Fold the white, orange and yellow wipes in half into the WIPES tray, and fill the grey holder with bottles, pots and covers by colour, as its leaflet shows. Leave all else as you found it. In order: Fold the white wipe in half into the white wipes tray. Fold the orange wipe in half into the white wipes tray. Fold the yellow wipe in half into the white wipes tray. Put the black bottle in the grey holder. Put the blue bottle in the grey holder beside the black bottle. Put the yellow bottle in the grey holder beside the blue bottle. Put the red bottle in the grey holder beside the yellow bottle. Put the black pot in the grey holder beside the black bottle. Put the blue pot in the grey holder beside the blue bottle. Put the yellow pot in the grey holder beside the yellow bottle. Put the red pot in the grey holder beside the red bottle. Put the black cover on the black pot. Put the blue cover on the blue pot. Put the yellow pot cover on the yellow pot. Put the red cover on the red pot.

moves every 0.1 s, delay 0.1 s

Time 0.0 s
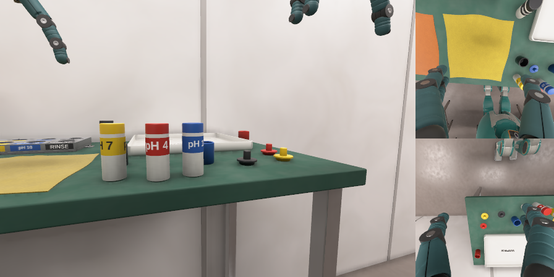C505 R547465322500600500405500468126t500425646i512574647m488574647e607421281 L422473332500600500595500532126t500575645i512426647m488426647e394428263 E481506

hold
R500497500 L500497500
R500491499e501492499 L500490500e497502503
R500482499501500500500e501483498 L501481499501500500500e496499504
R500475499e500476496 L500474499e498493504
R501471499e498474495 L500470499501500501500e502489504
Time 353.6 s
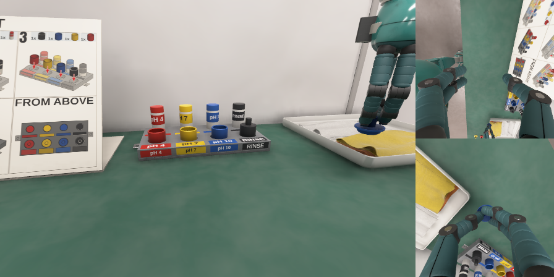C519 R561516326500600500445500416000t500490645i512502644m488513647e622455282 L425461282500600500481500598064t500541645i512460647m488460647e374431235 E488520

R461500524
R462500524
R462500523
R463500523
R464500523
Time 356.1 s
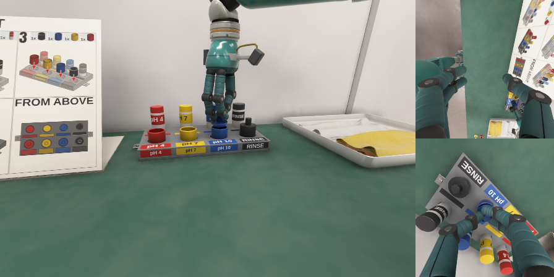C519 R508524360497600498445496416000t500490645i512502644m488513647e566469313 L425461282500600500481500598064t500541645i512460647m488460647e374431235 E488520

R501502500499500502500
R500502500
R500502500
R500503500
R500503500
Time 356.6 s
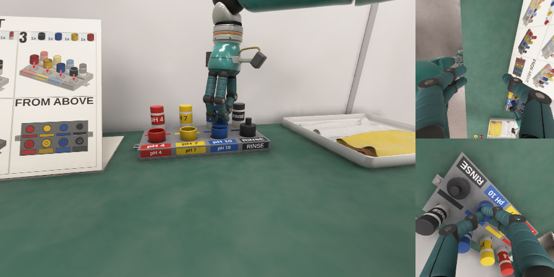C519 R508525360495600496445494417000t500490645i512502644m488513647e567470313 L425461282500600500481500598064t500541645i512460647m488460647e374431235 E488520

R500503500
R500503500
R500503500
R500503500
R500503500
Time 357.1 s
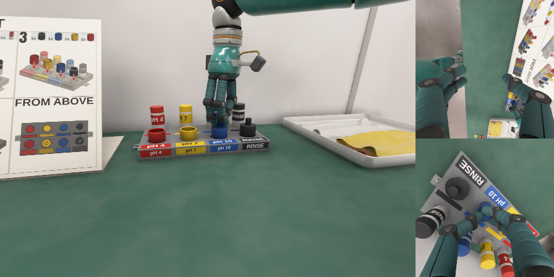C519 R508527361495600496445494417000t500490645i512502644m488513647e567471313 L425461282500600500481500598064t500541645i512460647m488460647e374431235 E488520

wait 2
R500501499t500503499m500494498
R500499499t500499500m500500501
R500499500t500498500i500502500m500502500
Rt500498500i500503500m500503500
Rt500497499i500505500m500504499
Rt500493500i500512501m500507499
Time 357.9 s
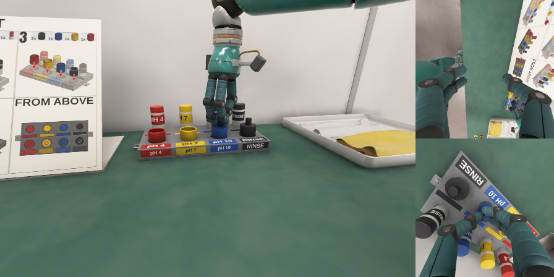C519 R508526360495600496445494417004t500488645i512504644m488515647e567471313 L425461282500600500481500598064t500541645i512460647m488460647e374431235 E488520

Rt500491500i500514502
R500499500i500512502m500503500
R500494500
R500488500i500504501
R500485500
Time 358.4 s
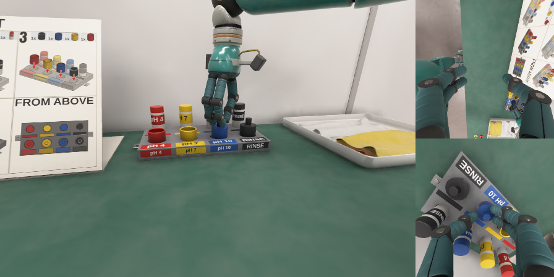C519 R508525360495600496445494417024t500479645i512519646m488521647e567471313 L425461282500600500481500598064t500541645i512460647m488460647e374431235 E488520

R500486500
R500492500
hold
R500500500
hold
R502499500t500495500i500505500m500504500
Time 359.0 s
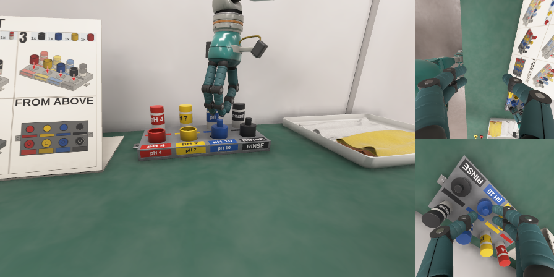C519 R508520360495600496445494417025t500479645i512520647m488521647e567468313 L425461282500600500481500598064t500541645i512460647m488460647e374431235 E488520

R509497498
R516495495
R522493493
R525493492
R527495492
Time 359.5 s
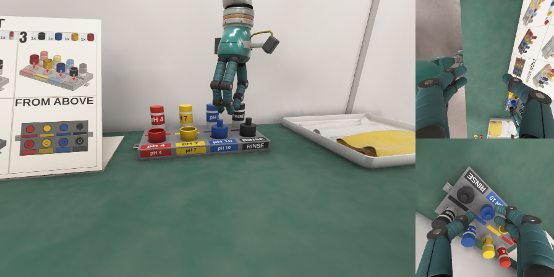C519 R514518358495600497445494417034t500474645i512525647m488525647e574467312 L425461282500600500481500598064t500541645i512460647m488460647e374431235 E488520

R529498491
R532500490
R533501490
R535501489
R537500489e532493485
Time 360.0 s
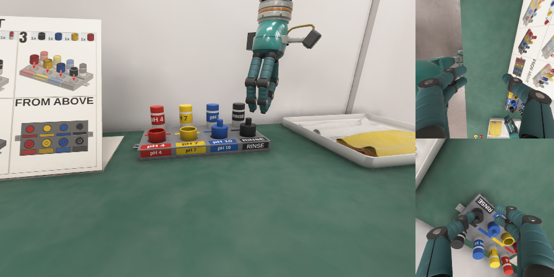C519 R530517353495600497445494417034t500474645i512525647m488525647e590466307 L425461282500600500481500598064t500541645i512460647m488460647e374431235 E488520

R538501488500500499500
R539501487
R541501487500500499500
R543501488
R543502487500500499500
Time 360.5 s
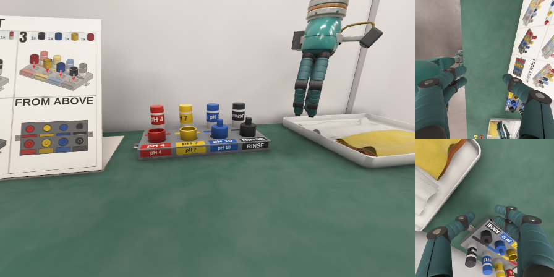C519 R551517347496600498445496416034t500474645i512525647m488525647e608463297 L425461282500600500481500598064t500541645i512460647m488460647e374431235 E488520

R544502486
R544502486500500499500
R545503486500500499500
R545503486501500499500
R546503486
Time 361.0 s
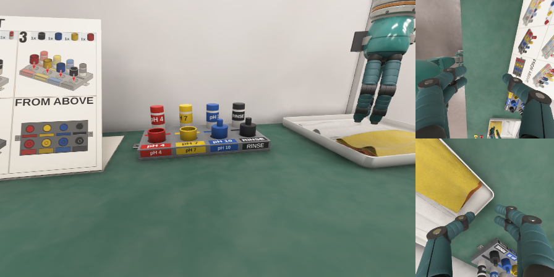C519 R575518339497600498445497416034t500474645i512525647m488525647e622458281 L425461282500600500481500598064t500541645i512460647m488460647e374431235 E488520

R545503486500500499500
R545503486500500499500
R544503486500500499500
R544503486
R544504486500500499500
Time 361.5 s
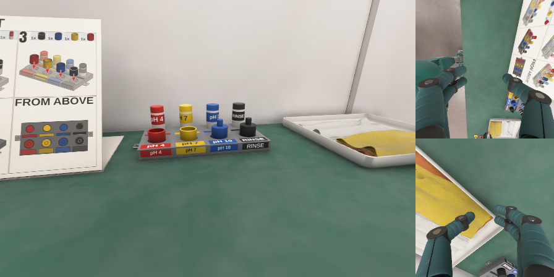C519 R599520331499600499445499416034t500474645i512525647m488525647e630449265 L425461282500600500481500598064t500541645i512460647m488460647e374431235 E488520

R543504487
R542504487
R540503487
R539503488
R538504488
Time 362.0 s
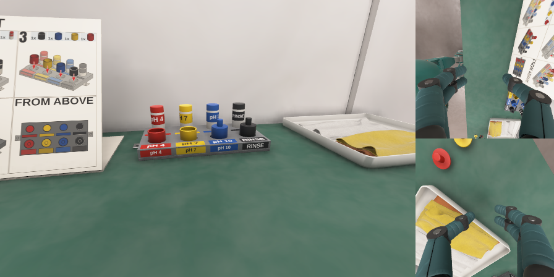C519 R622522324500600499445499416034t500474645i512525647m488525647e632442254 L425461282500600500481500598064t500541645i512460647m488460647e374431236 E488520

R536506489
R534506490
R532506490
R530506490
R528506491e502502496
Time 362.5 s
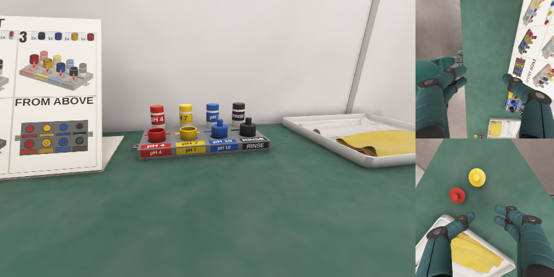C519 R640525318500600499445499416034t500474645i512525647m488525647e632439250 L425461282500600500481500598064t500541645i512460647m488460647e374431235 E488520

R526506492
R523506493
R520506493
R511503496
R504501499
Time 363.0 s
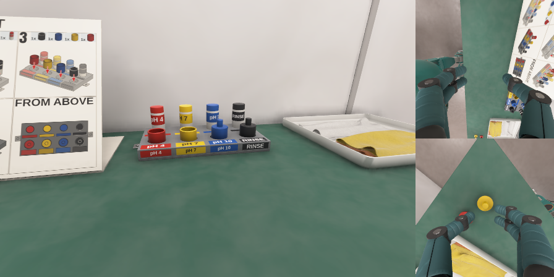C519 R654528314500600500445499416034t500474645i512525647m488525647e633440249 L425461282500600500481500598064t500541645i512460647m488460647e374431235 E488520

hold
hold
R499503500
R499506501
R499507501
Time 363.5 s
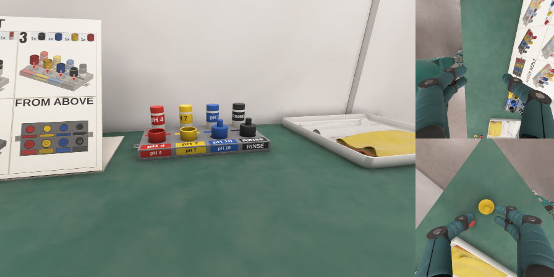C519 R655529313500600500445500416034t500474645i512525647m488525647e633440249 L425461282500600500481500598064t500541645i512460647m488460647e374431235 E488520

R500507501t500503500i500496500m500496500
R500507500t500502500i500498500m500498500
R500507500t500505499i500496499m500495499
R500507500t500500501i500499500m500499500
R500507500t500503499i500497499m500497499
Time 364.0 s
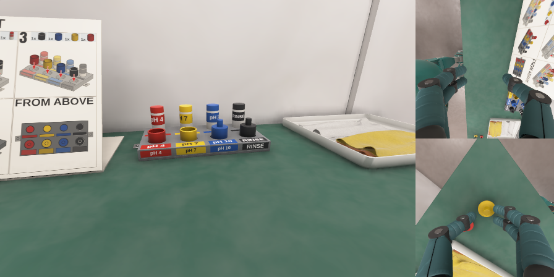C519 R655533314500600500445500416028t500477645i512522646m488521646e633441251 L425461282500600500481500598064t500541645i512460647m488460647e374431235 E488520

R500507500t500501500i500499500m500500501
R500506500t500502500i500499500m500498500
R500504500t500505499i500497499m500496499
Rt500500501i500500501m500501500
Rm500502500
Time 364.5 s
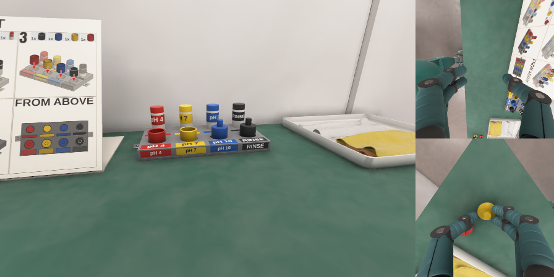C519 R654536314500600500445500416022t500480644i512520646m488519646e633443252 L425461282500600500481500598064t500541645i512460647m488460647e374431235 E488520

hold
Rt500504500i500496500m500496500
Rt500505500i500494500
Rt500505500
Rt500505500i500495500m500496500
Rt500505500i500494500m500496500
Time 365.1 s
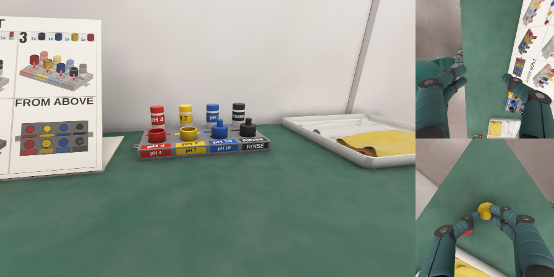C519 R654536314500600500445500416015t500484646i512516647m488516646e633443252 L425461282500600500481500598064t500541645i512460647m488460647e374431235 E488520

Rt500505500i500494500m500496500
Rt500505500i500494500m500496500
Rt500501500i500497500m500496501
Ri500499499m500495500
Rt500502499i500497499m500499500
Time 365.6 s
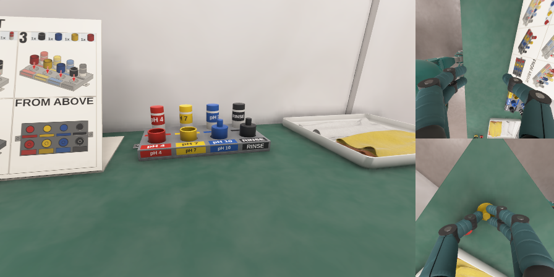C519 R654536314500600500445500417006t500488646i512511648m488511647e633443252 L425461282500600500481500598064t500541645i512460647m488460647e374431235 E488520

Rt500506498i500495498m500498499
Rt500509497i500493498m500497498
hold
Rm500495498
hold
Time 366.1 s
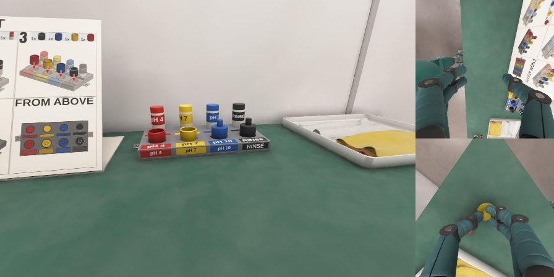C519 R655536314500600500445500417002t500490646i512509647m488511647e633443252 L425461282500600500481500598064t500541645i512460647m488460647e374431235 E488520

hold
R499492500
R499483500
R498478501
R496479501
R492477503
